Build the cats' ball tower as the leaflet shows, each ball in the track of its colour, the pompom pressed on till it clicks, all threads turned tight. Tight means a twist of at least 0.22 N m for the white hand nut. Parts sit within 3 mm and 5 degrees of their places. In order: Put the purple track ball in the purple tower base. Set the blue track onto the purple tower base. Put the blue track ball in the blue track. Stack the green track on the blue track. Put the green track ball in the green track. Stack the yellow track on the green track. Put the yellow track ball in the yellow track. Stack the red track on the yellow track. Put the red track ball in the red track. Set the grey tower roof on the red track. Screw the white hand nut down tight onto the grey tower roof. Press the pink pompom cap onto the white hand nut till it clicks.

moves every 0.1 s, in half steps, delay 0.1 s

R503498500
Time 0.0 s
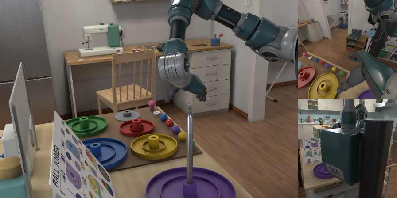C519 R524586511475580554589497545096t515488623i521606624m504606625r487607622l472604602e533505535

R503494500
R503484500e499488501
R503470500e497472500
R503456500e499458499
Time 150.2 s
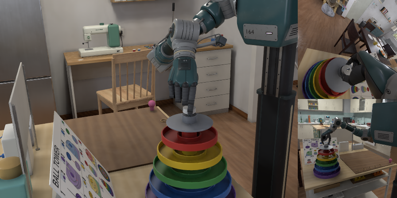C519 R523579460502600502485502401018t515525624i515570625m506545569r490542563l479540557e511560558

Rt495497500i505502500
Rt487501500i513498500
Rt481506500i518493500
Rt483509499i515491499
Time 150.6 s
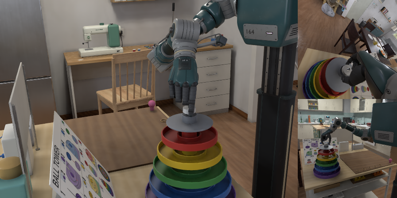C519 R523579461502600502485502401022t508522625i523573626m506545569r490542563l479540557e511560558

Rt492510499i507490499
Rt502511500i498490499
Rt508512500i493488498
Rt511509500
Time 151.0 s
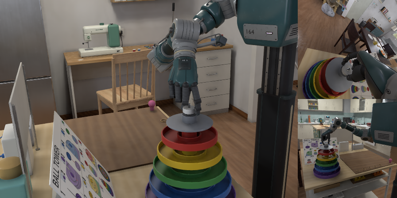C519 R523579461502600502485502401007t496531624i533562625m506545569r490542563l479540557e511560558

Rt511508500i495493498
Rt512507499i494494497
Rt513507499i493494497
Rt513507498i491494497
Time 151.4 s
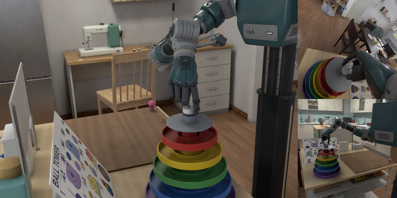C519 R523579461502600502485502401009t500530624i530563625m506545569r490542563l479540557e511560558

Rt514508497i491493497
Rt514510497i492492497
Rt513511497i493490497
Rt511512497i495489497
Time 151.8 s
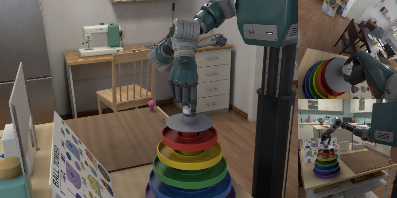C519 R523579460502600502485502401016t509525624i520568626m506545569r490542563l479540557e511560558

Rt506501500i496500500
Rt504498500i498502500
Rt502496500i499504500
Rt498497499i502503499
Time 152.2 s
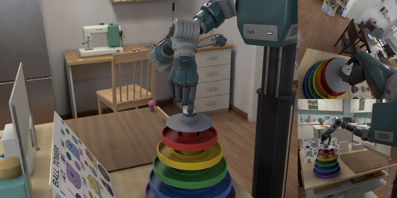C519 R523579461502600502485502401020t516524625i515572626m506545569r490542563l479540557e511560558

Rt489499499i509500499
Rt482504500i516495500
Rt481509500i517491500
Rt489510500i511491500
